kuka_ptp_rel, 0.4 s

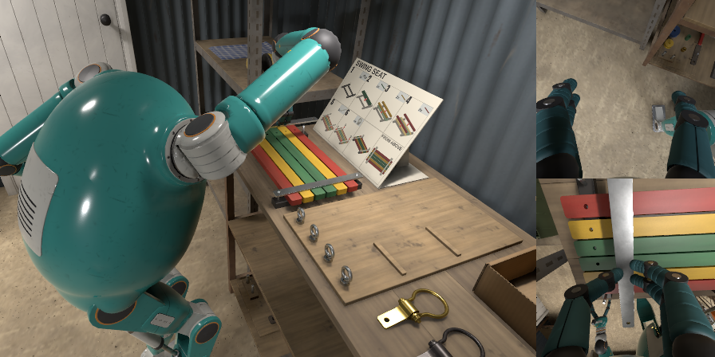R joints 139 32 -103 77 -59 76 -6, 519 43 938, -1 0 -100, -31 -95 0, 8, tips 0 -12 144, 12 13 146, -12 13 146. L joints -36 18 8 127 -149 37 -100, 163 372 583, 51 0 -86, 0 -100 0, 126, tips 0 75 145, 12 -74 147, -12 -74 147. Torso joints 394. Base. Camera -251 -755 1441, 56 62 -55, 75 -66 3

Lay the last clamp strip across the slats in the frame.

R: PTP_REL {A1 -3.25, A2 -11.83, A3 1.09, A4 -16.30, A5 -0.16, A6 2.18, A7 -3.13}
R: GRIP(0.0)
L: PTP_REL {A1 0.00, A2 -0.10, A3 -0.02, A4 0.08, A5 -0.15, A6 0.09, A7 0.02}
